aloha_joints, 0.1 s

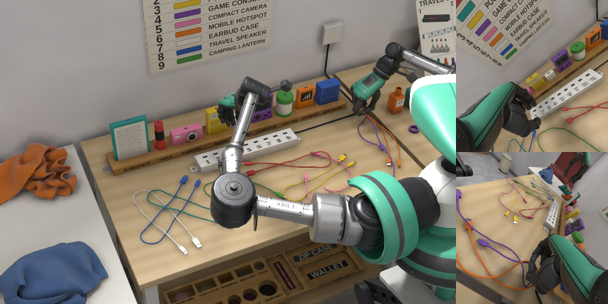R joints 93 30 -86 46 122 -79 -82, 626 -178 56, -1 -1 -100, -5 100 -1, 0, tips 17 40 107, 19 52 108, 6 45 63, -10 43 56, -22 42 51. L joints 108 64 -87 103 71 -71 41, 588 277 195, 0 1 -100, -100 0 0, 24, tips 15 -28 124, 21 -66 126, 4 -67 125, -12 -67 122, -28 -69 109. Torso joints 200. Base. Camera -632 865 1324, 67 -30 -67, -41 -91 1
[1.890, 1.120, -1.521, 1.794, 1.247, -1.231, 0.717, 0.25, 0.015, -0.028, 0.124, 0.021, -0.066, 0.126, 0.004, -0.067, 0.125, -0.012, -0.067, 0.122, -0.028, -0.069, 0.109, 1.621, 0.528, -1.508, 0.809, 2.126, -1.380, -1.428, 0.00, 0.017, 0.040, 0.107, 0.019, 0.052, 0.108, 0.006, 0.045, 0.063, -0.010, 0.043, 0.056, -0.022, 0.042, 0.051, 0.200, 0.000, 0.000, 0.000]

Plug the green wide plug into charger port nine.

[1.890, 1.121, -1.521, 1.794, 1.248, -1.230, 0.717, 0.25, 0.015, -0.027, 0.125, 0.021, -0.066, 0.125, 0.004, -0.067, 0.125, -0.012, -0.068, 0.122, -0.028, -0.069, 0.109, 1.573, 0.536, -1.504, 0.810, 2.099, -1.228, -1.302, 0.00, 0.020, 0.052, 0.099, 0.022, 0.041, 0.100, 0.006, 0.044, 0.063, -0.010, 0.043, 0.056, -0.022, 0.042, 0.051, 0.200, 0.000, 0.000, 0.000]
